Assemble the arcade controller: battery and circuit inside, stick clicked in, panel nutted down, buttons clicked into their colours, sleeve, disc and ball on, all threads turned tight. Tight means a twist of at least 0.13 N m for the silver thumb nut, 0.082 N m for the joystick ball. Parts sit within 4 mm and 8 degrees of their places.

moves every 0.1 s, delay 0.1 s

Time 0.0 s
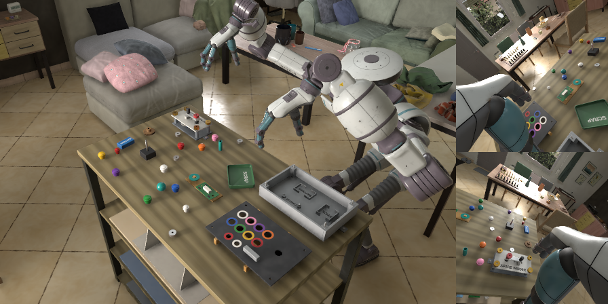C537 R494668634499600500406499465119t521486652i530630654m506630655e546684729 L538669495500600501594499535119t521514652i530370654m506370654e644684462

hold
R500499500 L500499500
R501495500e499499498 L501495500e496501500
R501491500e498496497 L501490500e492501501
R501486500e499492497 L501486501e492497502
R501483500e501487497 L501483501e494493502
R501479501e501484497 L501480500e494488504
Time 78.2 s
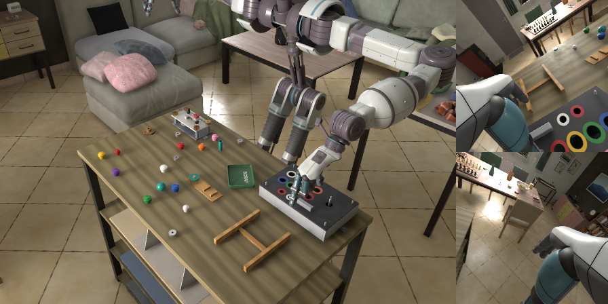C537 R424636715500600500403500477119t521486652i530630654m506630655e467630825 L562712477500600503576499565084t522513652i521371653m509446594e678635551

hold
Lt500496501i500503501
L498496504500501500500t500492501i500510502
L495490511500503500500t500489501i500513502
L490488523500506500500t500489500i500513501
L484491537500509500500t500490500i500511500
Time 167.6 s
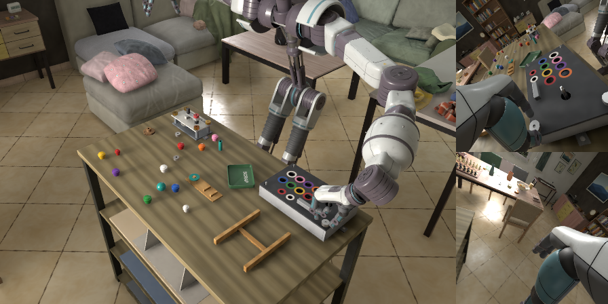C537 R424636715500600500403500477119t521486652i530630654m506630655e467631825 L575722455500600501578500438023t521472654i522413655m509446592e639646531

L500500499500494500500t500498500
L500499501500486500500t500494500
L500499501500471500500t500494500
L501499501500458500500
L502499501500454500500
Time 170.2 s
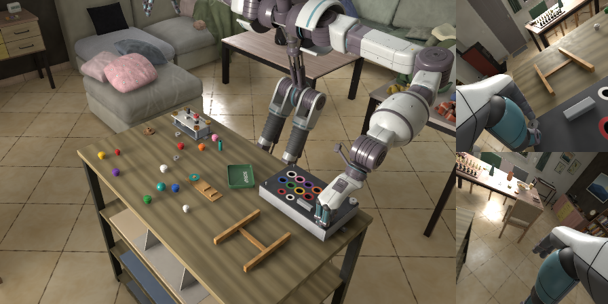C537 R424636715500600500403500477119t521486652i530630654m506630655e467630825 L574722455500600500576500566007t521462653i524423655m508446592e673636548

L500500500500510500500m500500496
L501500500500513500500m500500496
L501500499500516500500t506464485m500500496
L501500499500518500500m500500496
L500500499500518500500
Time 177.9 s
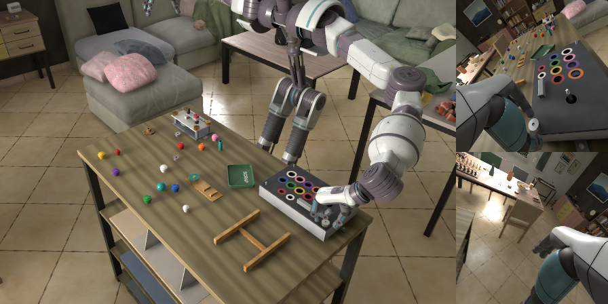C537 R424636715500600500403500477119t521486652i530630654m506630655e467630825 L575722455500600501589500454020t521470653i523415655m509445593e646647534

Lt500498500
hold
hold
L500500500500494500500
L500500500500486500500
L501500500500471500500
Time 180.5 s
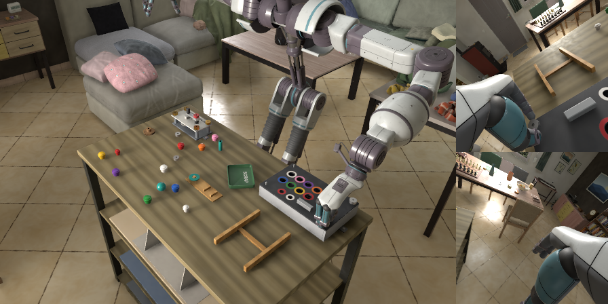C537 R424636715500600500403500477119t521486652i530630654m506630655e467630825 L575722455500600501575500566009t521463653i523422655m509445593e673635547

L500500500500506500500t504464485i507537483m500500496
L500500500500509500500m500500496
L500500500500513500500m500500496
L501500500500516500500t505465486m500500496
L500500500500518500500m500500496
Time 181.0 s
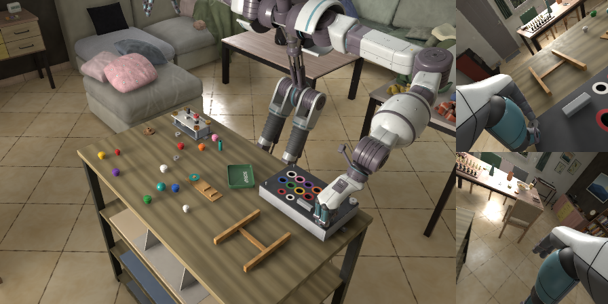C537 R424636715500600500403500477119t521486652i530630654m506630655e467630825 L575722455500600500584499554006t522460652i524424655m509445586e671636546

L500500500500518500500
L500500500500518500500t502466486m500500496
L500500501500518500500
L500500501500518500500
L500500501500516500500t499466486m500499498
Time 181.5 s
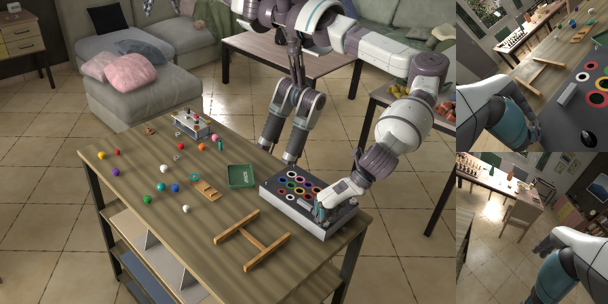C537 R424636715500600500403500477119t521486652i530630654m506630655e467630825 L575722455501600500597499526005t526460653i524423655m509445580e667639544

L500500500500511500500
hold
Lt502474489i506528487
Lt502473488i506529486
hold
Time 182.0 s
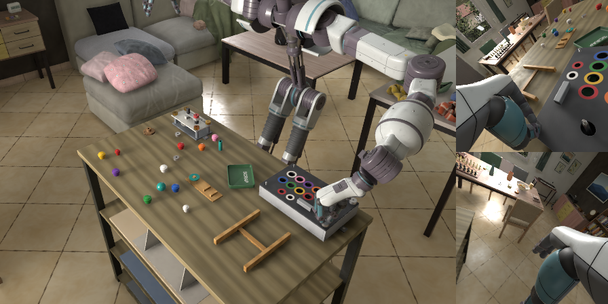C537 R424636715500600500403500477119t521486652i530630654m506630655e467630825 L574721455500600500599500513000t524453651i525431653m509444579e665640542

L500501499500500500500
hold
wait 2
L500500500500500500500
hold
hold
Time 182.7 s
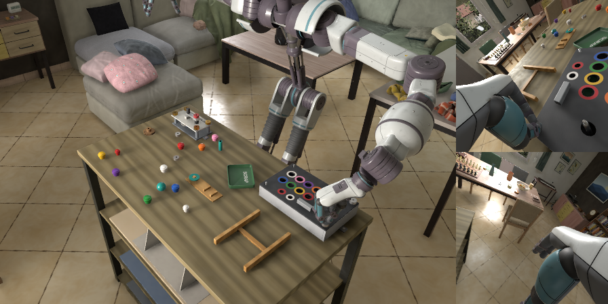C537 R424636715500600500403500477119t521486652i530630654m506630655e467630825 L574721454500600501599500513000t524453651i525432653m509444579e664641542

hold
L501502501
L502504501500500499500t500484493i503517492m500500502
Lt498502499i500498499m500502509
Lt497515502i498485501m500501509
L501504501t497517503i498483502
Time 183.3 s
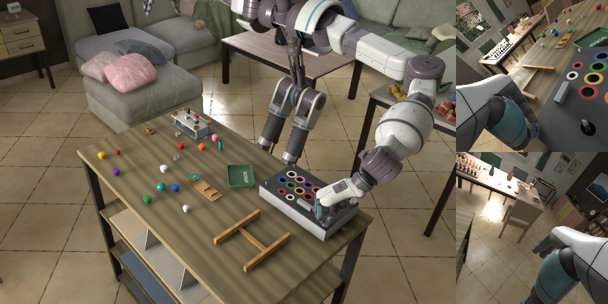C537 R424636715500600500403500477119t521486652i530630654m506630655e467630825 L574721455500600501599500513000t524454650i525429652m509446586e664641542

Lt497520503i497482503m500500503
Lt499511501i499493501m499500503
Lt500502500i500500501
Lt500497500i500503500m500500503
hold
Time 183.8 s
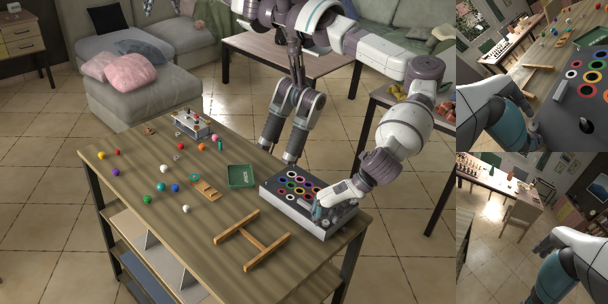C537 R424636715500600500403500477119t521486652i530630654m506630655e467630825 L575722455501600501599499513020t521471653i523414655m508446590e664641542

Lt500498500m500500502
hold
hold
L499500500500494501500m500500501
L499501500500488501500
L500501501499479500500
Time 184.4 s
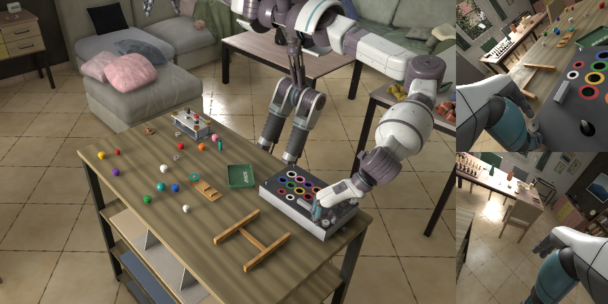C537 R424636715500600500403500477119t521486652i530630654m506630655e467630825 L574722455500600501598500520018t521469653i523415655m509446593e666640543

L500501501499472500500
L500500501500470500500
L500500500500471500500
L500500500500471500500
L499500500499471500500
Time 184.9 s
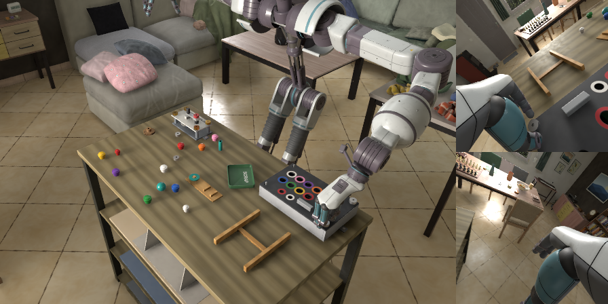C537 R424636715500600500403500477119t521486652i530630654m506630655e467630825 L575722455500600501577499564018t521469653i523415655m509446593e672636547

L499500500499470500500
L500500500500470500500
L500500500500470500500
L500500500499470500500
L499500500499477500500
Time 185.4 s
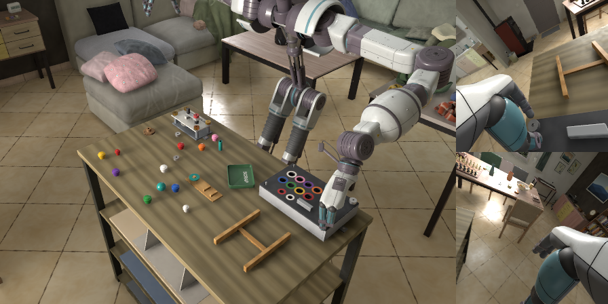C537 R424636715500600500403500477119t521486652i530630654m506630655e467630825 L574722455500600501536500593018t521469653i523415655m509446593e672635547

L500501500
L500502500
hold
hold
hold
Lt500498500i500503500
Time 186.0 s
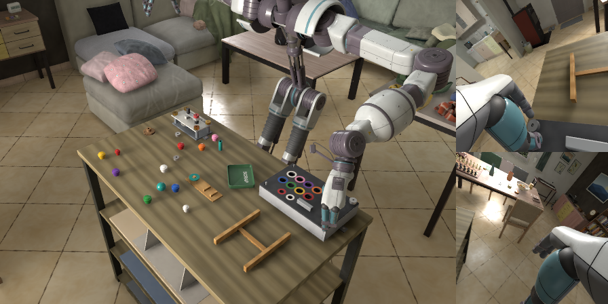C537 R424636715500600500403500477119t521486652i530630654m506630655e467630825 L574722455500600500527500596018t521469653i523415655m509446593e672636547

L500501500t500495500i501506500
hold
Lt500496500i501506500
L500500500500501499500t500496500i500506500
Lt500500499i500501500
L500501500500502500500t501490497i502511496m500500498
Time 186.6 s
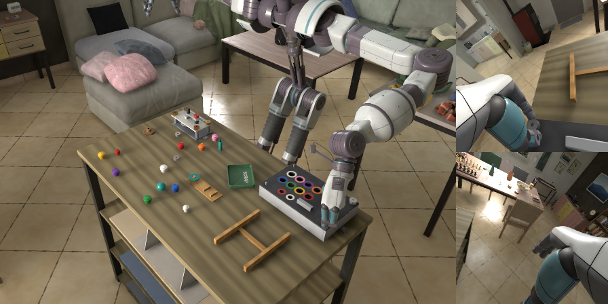C537 R424636715500600500403500477119t521486652i530630654m506630655e467630825 L574723455500600500527500596010t521464653i523422656m509446593e671636547

L500501500500503500500t502478493i504522492m500501496
L501500500500506500500t503470490i505529488
L500500501500509500500m500500496
L501500500500513500500m500500496
L501500500500516500500m500500496
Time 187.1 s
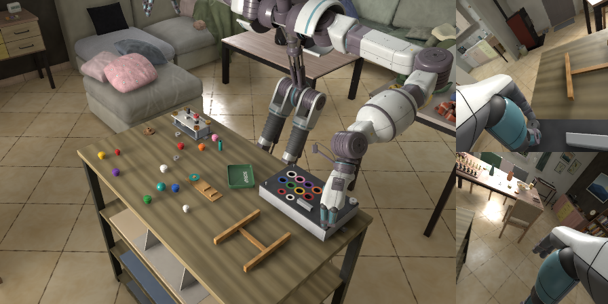C537 R424636715500600500403500477119t521486652i530630654m506630655e467630825 L574723455500600500537500593006t522462653i524424654m509446588e672636547

L500500500500517500500t502475491i505525490m500500496
L500500500500517500500t499482494i503520493m500500496
L500500500500517501500m500500496
L500500500501517501500t498479493i503523492m500500496
L500500500501517500500t498475492i504526490m500499497
